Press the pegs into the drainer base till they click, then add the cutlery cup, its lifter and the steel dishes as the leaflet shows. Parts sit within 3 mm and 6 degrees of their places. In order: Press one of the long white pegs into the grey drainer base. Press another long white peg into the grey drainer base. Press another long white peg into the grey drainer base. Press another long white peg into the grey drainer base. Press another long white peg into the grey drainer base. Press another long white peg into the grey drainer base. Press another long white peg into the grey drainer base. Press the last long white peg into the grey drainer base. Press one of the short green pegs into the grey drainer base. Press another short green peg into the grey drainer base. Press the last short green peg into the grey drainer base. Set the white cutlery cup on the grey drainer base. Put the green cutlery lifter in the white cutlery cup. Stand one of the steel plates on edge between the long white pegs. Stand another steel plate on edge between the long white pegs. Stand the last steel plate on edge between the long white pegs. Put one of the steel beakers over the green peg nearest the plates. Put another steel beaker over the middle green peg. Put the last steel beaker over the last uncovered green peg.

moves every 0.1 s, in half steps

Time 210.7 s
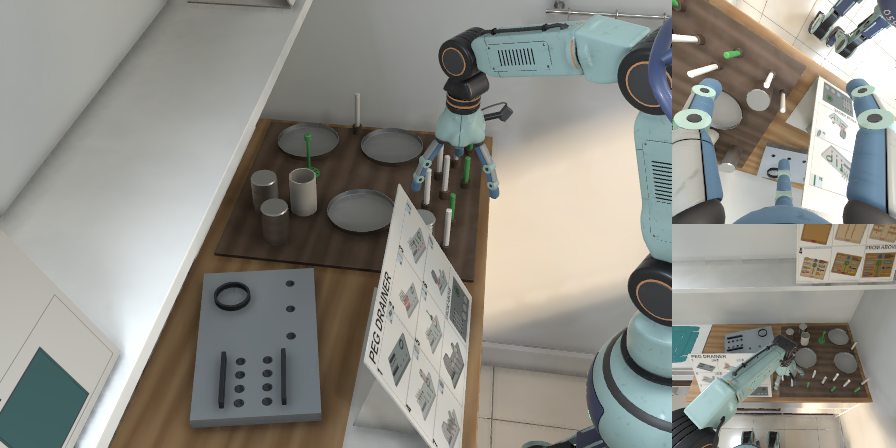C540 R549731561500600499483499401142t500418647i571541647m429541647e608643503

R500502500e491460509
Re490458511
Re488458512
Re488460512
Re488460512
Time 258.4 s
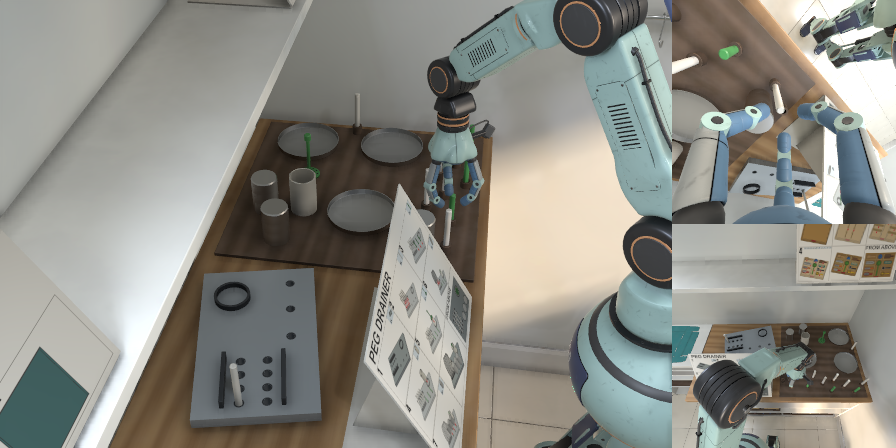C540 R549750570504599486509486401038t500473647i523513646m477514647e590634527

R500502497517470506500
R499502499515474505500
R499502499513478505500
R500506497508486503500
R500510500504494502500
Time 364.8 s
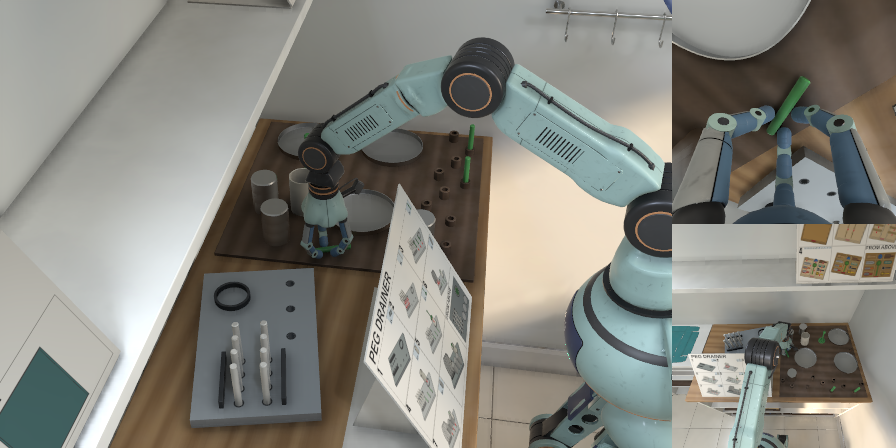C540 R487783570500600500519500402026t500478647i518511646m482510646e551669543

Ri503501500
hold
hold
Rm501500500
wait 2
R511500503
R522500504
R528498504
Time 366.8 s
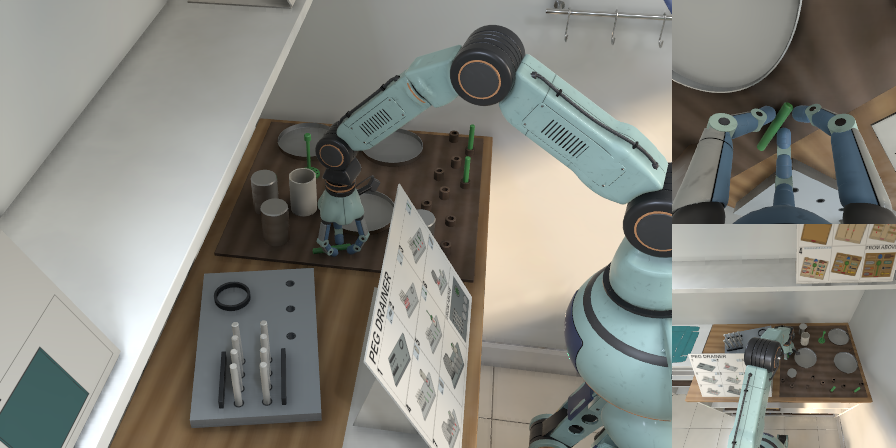C540 R495783571500600500519500402023t500480646i517510646m484509646e555664544

Rt500504500i496498500m504498500
Ri496498500m504498500
Rt500504500i496498500m504497500
Rt500499500i496497500m504497500
Ri496497500m505497500
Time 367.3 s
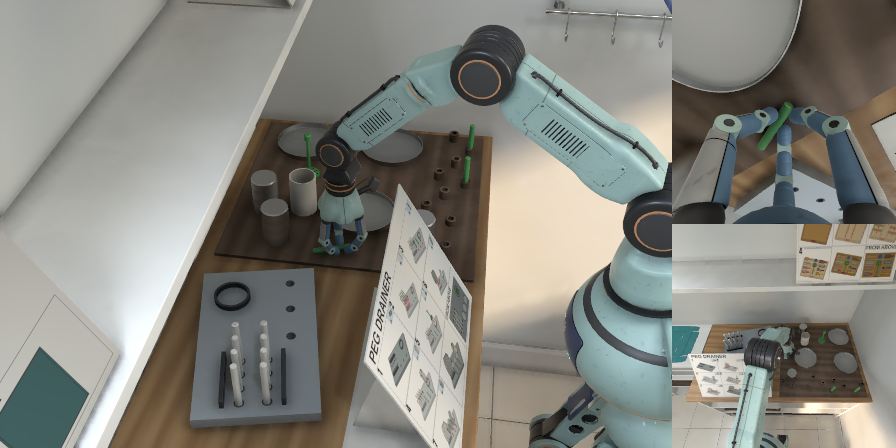C540 R495783571500600500519500402015t500482647i512507647m488507647e555664544

Ri495497500m505497500
Ri495497500m506496500
Ri495497499m506496499
Ri494496499m506496499
Rt500503499i496497498m505497497
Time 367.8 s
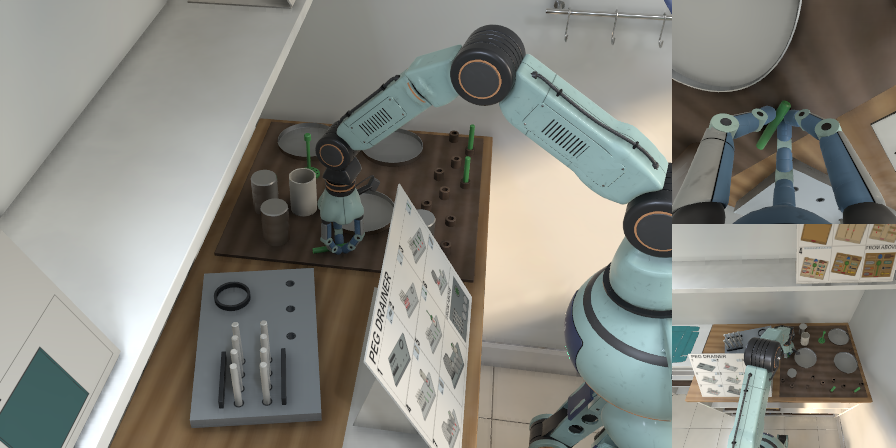C540 R495783571500600500519500402008t500480647i507504647m493505648e555664544

Rt500507497i493496495m507495494
hold
Rt500508497i493496495m508495495
Ri493496496
hold
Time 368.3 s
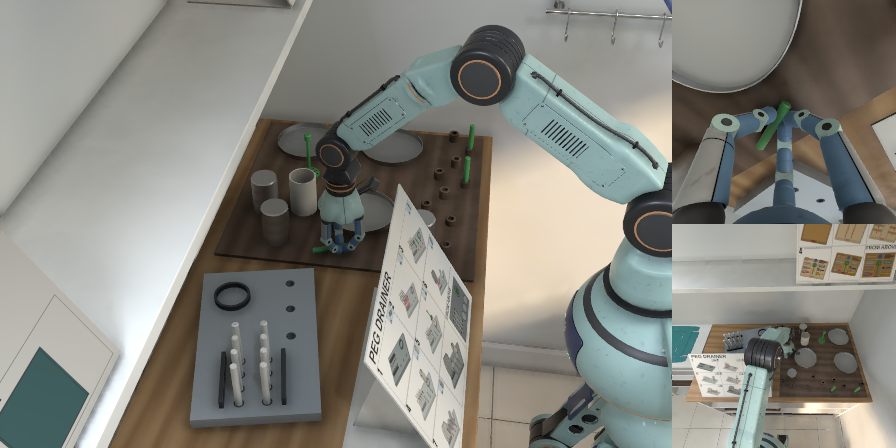C540 R495783571500600500519500402006t500482646i506504646m494504646e555664544

hold
R500494500
R500486500
R500480500
R500478500
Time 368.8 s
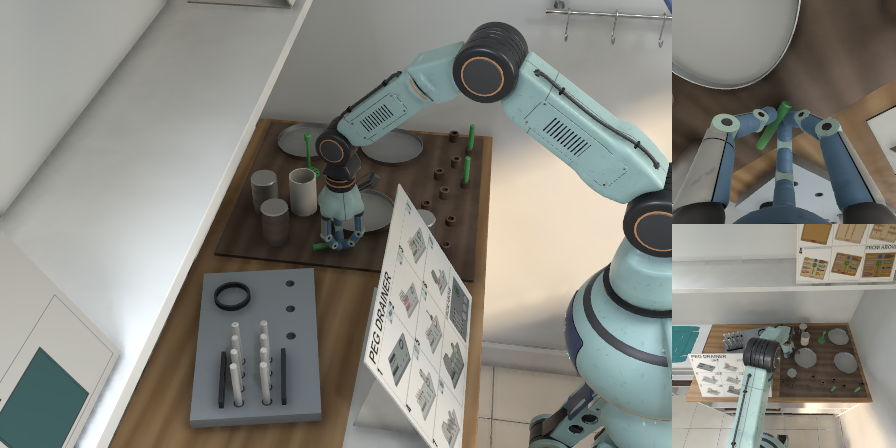C540 R495780571500600500519500402006t500482646i506504646m494504646e556663544

R500480500
R500482500
R500488500
hold
hold
hold
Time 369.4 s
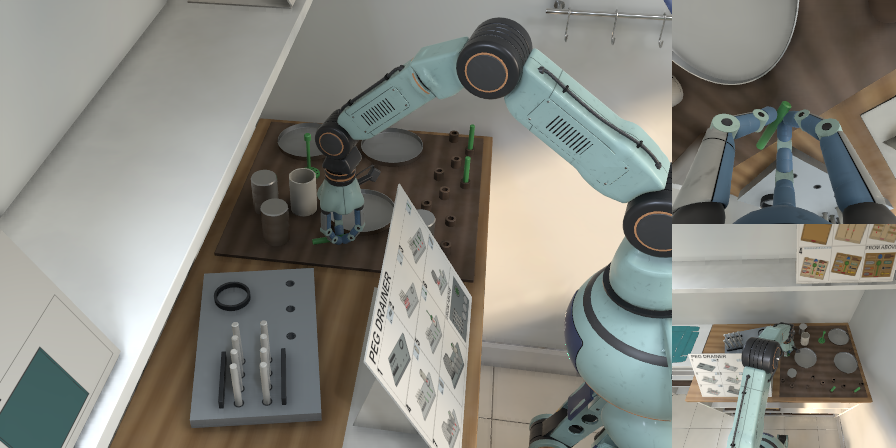C540 R495776571500600500519500402006t500482646i506504646m494504646e557661543

R501478504499504499500
R502458509494510497500
R505454509492516494500
R505460512489522491500
R509464516485526489500
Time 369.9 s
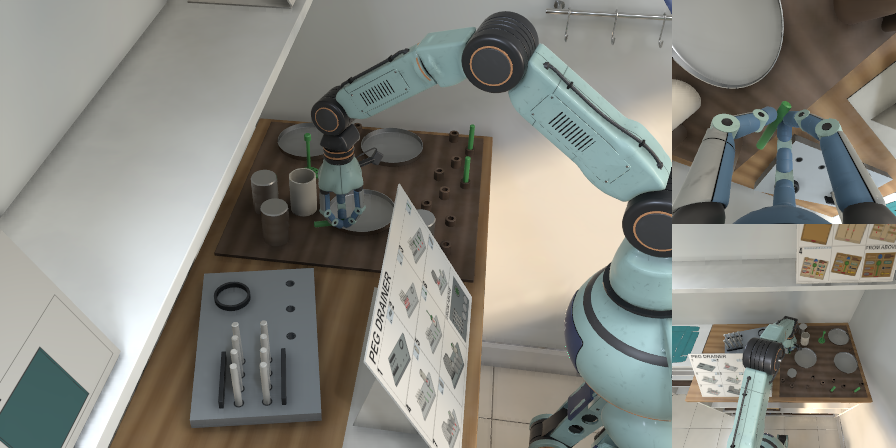C540 R496766573505600493504492400006t500482646i506504646m494504646e559659544

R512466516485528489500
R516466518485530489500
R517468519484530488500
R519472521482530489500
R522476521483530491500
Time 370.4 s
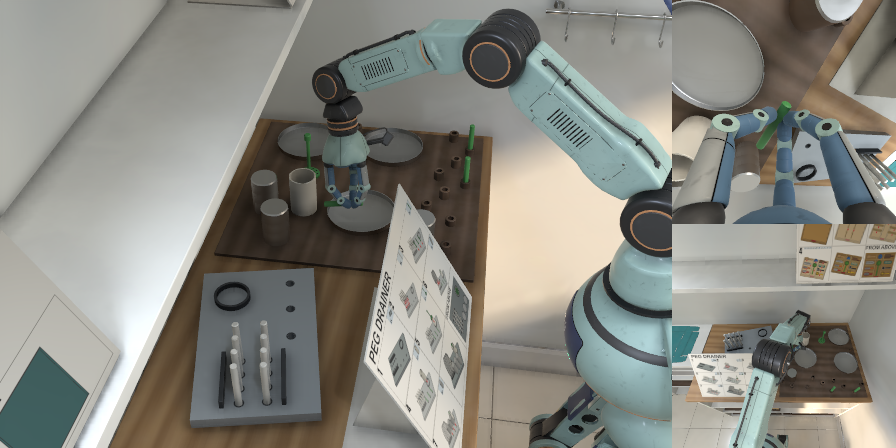C540 R501757578510596475475479406006t500482646i506504646m494504646e561660551

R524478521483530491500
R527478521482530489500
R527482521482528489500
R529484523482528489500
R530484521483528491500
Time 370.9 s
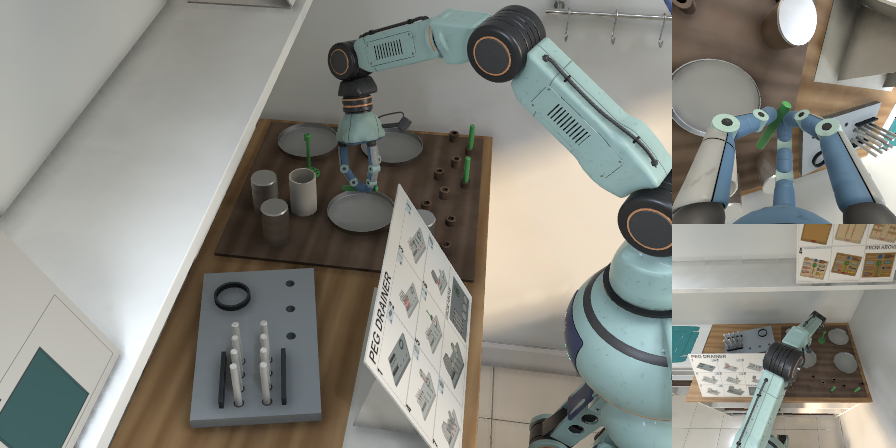C540 R508752584510590458448468421004t500484646i506503646m494503646e564663559

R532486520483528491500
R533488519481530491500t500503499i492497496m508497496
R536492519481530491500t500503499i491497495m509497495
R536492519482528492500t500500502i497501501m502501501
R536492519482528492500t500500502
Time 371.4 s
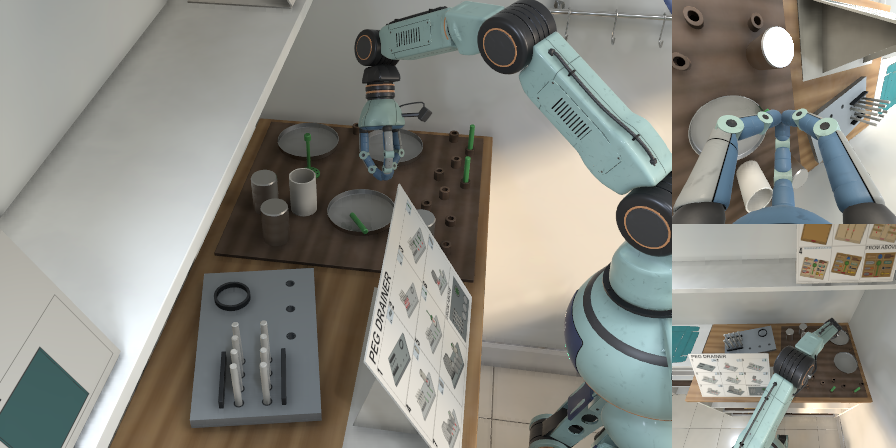C540 R517748588502581441426462445001t500488645i506502646m494502647e570663567

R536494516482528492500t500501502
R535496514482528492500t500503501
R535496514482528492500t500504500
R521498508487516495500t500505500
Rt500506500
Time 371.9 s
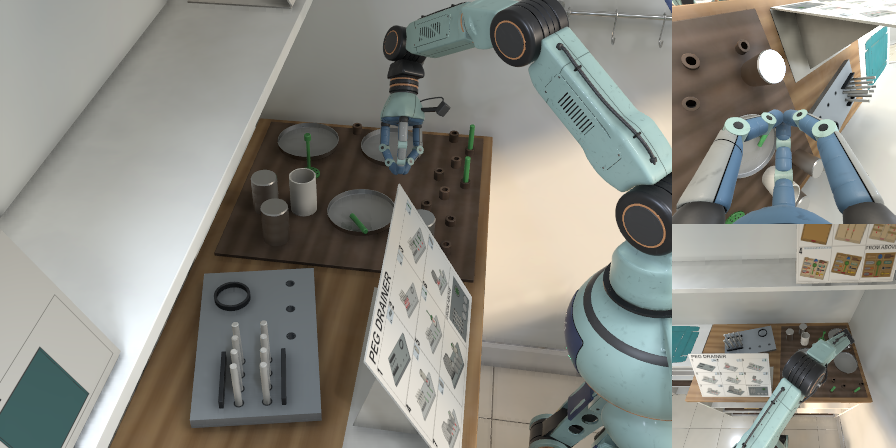C540 R525747591494572431414460467000t500491647i506503648m493503648e576663573

Rt500503499m504498498
R500500500500500500500t500503497i493496496m507496496
Rt500495501i501500500m500500499
Rt500482506i521512506m479512506
Rt500449506i539523506m461523506
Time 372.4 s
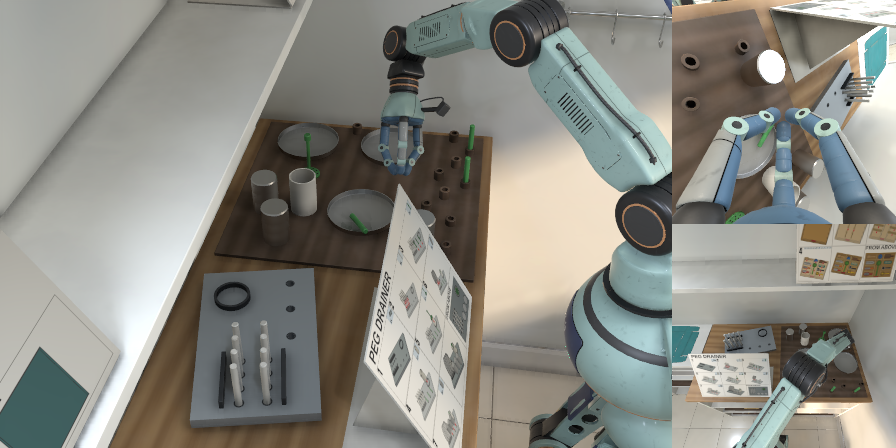C540 R525747591494572431414460467019t500481651i515508651m485508651e576664573

Rt500436500i555532501m445532501
Rt500453497i549529494m451529494
Rt500474494m468519492
Rt500486495
hold
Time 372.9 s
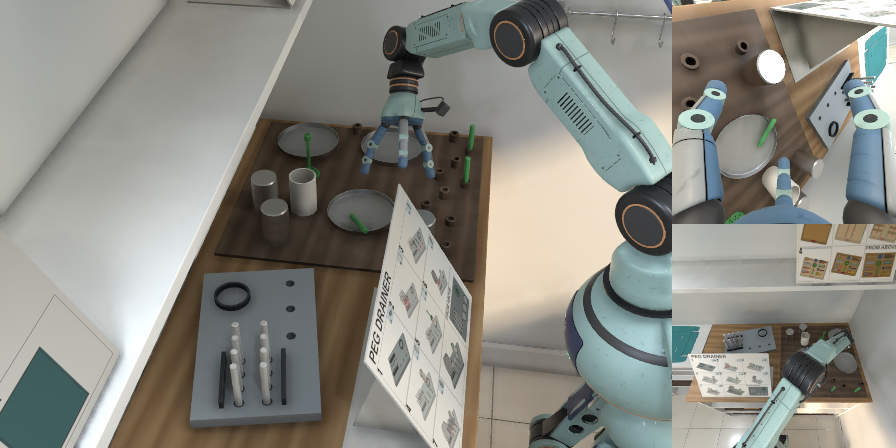C540 R525747591494572431414460467142t500420648i570540648m430540647e576664573

hold
R490504498506502497500t500503499i498499499m502499499
R480508496514502495500t500514500i490494500m510494500
R473512494522502494500t500513500
R468514494526504493500t500511500i491495500m510494500
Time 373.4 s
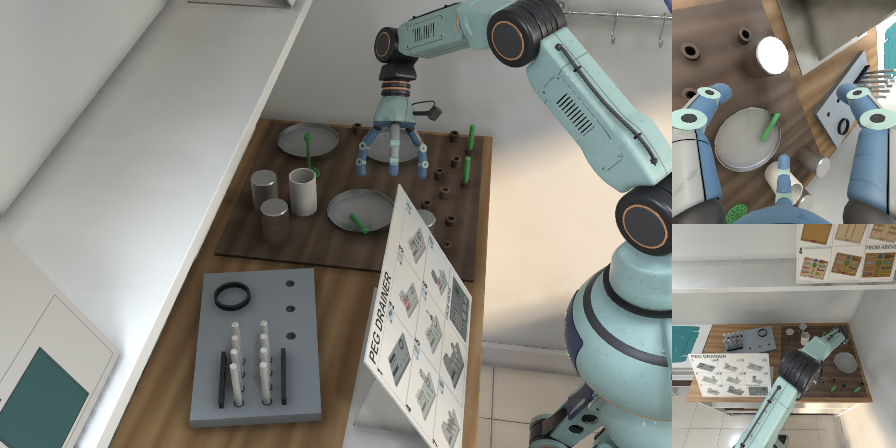C540 R520749591495580440412468464125t500430647i561535647m439535647e574662570

R464518493529504490500t500507499i492495499m509495499
R461518492532506490500i492495499m509495499
R459518491533506489500t500505500i491495500m510495500
R462520491533506489500t500506500i490494500m511494500
R462522491532504490500t500508500i490494500m511494500
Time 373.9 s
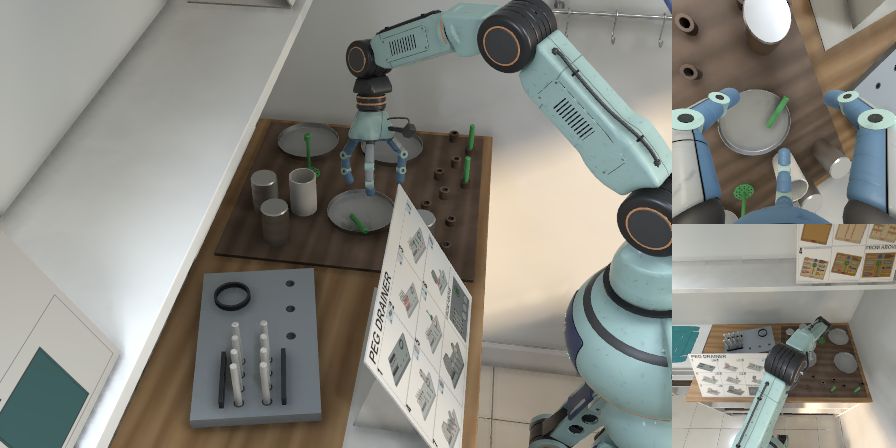C540 R510755589502594466408488462098t500439646i548528647m453527647e569659560

R468522491530504492500t500508500i490494500m510494500
R478522493526504493500t500508500i490494498m510494496
R483520494520504495500t500508500i490494494m510494492
R486524494511502498500t500508500i490494490m511493488
R489530494t500509500i489494488m511494490
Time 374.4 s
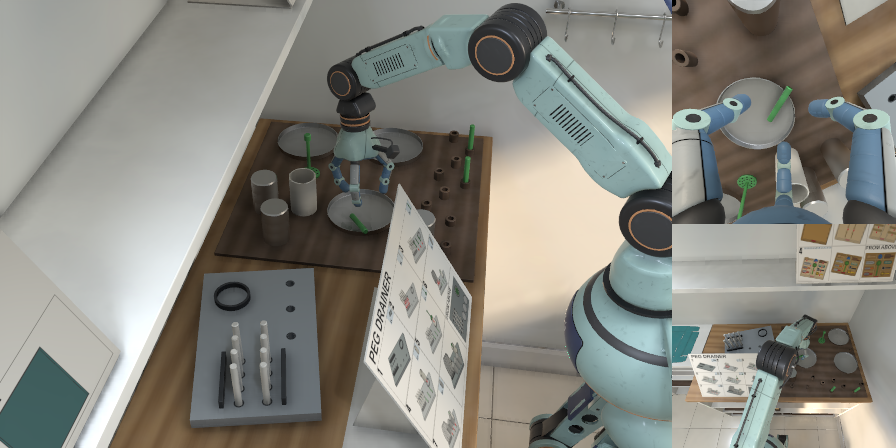C540 R505762588506598483407500463065t500451646i532519640m469518637e564660554

R493532495t500512493i490494491m510494493
R497532494t500512490i490495495m509495497
R499532493t500512488i492495498
R500532494t500511492
R502530496t500509495i497498500m502499500
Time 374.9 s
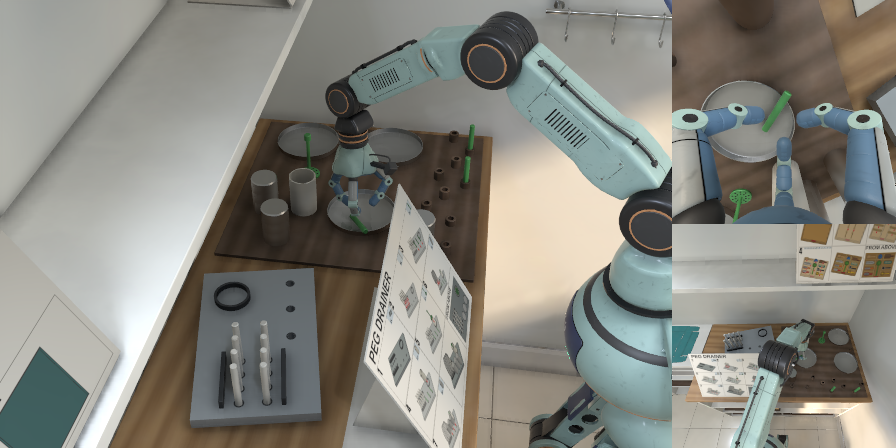C540 R504771586507598483407500463036t500470634i520512632m480512633e561664555

R502522496t500507498
R500512497t500505499
Rt500497502i499500500m501499500
Rt500503500
hold
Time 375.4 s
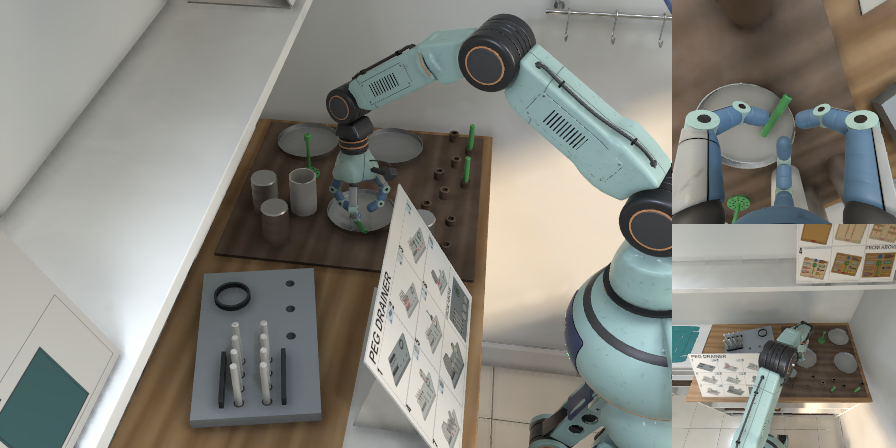C540 R504773586506598483407500463031t500474633i519511633m481511633e560665555

R501502499
R501512499
R500524497
R500528494
R500524494i501500500
